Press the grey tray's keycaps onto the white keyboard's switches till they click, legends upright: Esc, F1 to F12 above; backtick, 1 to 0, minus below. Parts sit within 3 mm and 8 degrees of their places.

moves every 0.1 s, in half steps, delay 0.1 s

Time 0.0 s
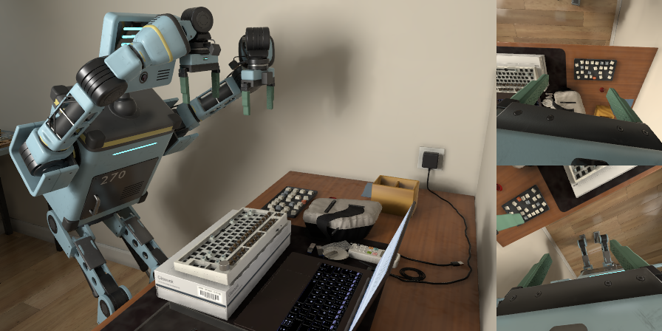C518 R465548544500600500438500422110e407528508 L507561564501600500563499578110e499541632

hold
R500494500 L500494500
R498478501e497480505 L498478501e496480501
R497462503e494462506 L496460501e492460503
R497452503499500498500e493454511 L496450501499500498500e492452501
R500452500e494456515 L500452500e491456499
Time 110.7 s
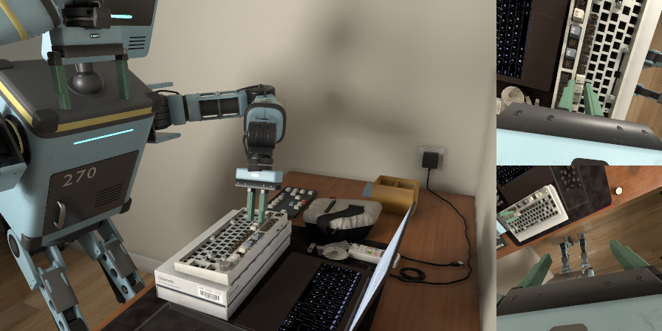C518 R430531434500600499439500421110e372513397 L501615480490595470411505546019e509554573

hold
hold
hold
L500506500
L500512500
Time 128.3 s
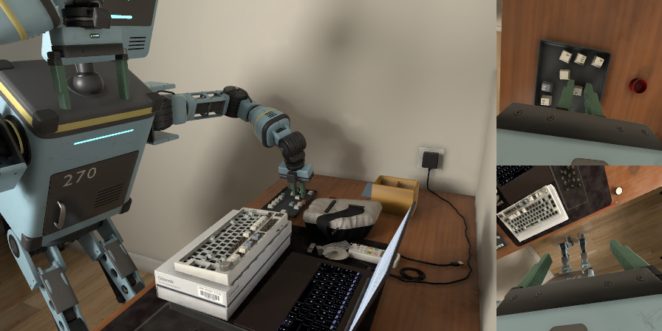C518 R430531434500600499439500421110e372513397 L543642584516595526586500448020e485561622

L500500500500500500497
L500500500500500500496
hold
L500500500500500500497
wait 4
L499488498
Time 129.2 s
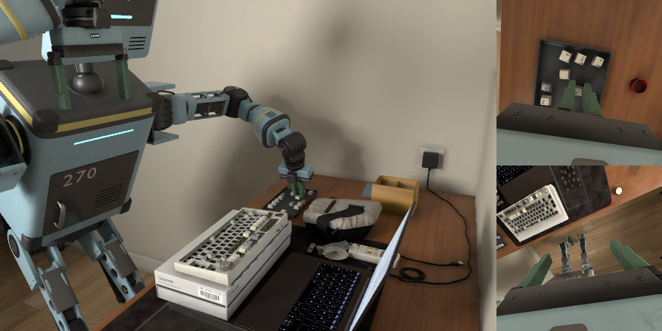C518 R430531434500600499439500421110e372513397 L543642584516595526586500448015e485561622

L497474492500504500500
L493460479500520506500
L489450461498540513500
L480442435496558520500
L470440411495572523500
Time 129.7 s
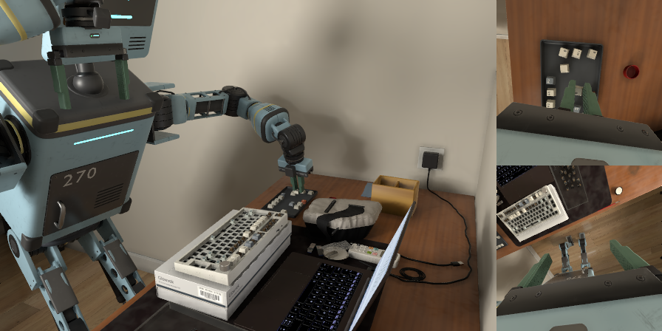C518 R430531434500600499439500421110e372513397 L541632577515596522573505432015e485560622

L465446396494580521500
Re500500500 L464454392494580521500e534482463
L463460388493580517500e538478456
L460464387492582515500
L456470386492582513500
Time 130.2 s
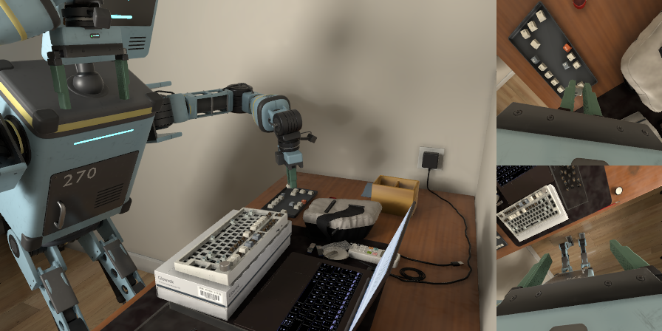C518 R430531434500600499439500421110e372513397 L532619552510599510513509401015e492557615

L456472386489580512500
L456474386486580509500
L455478384485582505500e535482434
L453480385486582503500e531482428
L451480386485580501500e530486425
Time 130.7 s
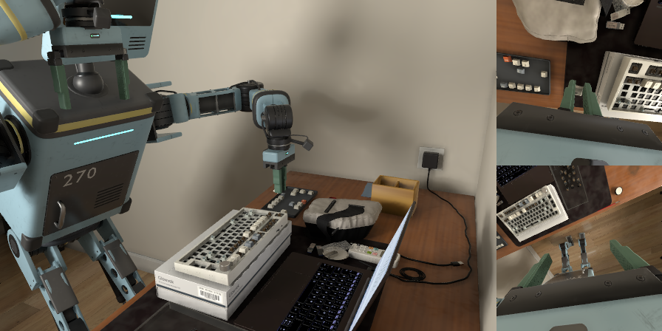C518 R430531434500600499439500421110e372513397 L519612520503600496439498420015e501553598

L451486386485580499500e525492424
L451490386482582497500e520496422
L450494388482580496500
L451498392480578492500
L457508409480576490500
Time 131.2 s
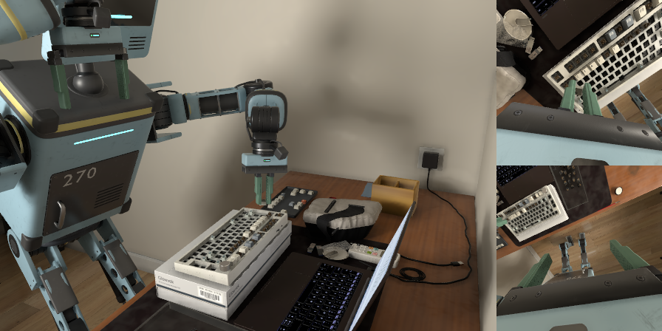C518 R430531434501600499439500421110e372512397 L505608489496598482401493486015e508550577

L466512431480572490500
L477516455484558489500e502514476
L487518473487542492500e501510485
L493514485492522496500
L498510494497506499500
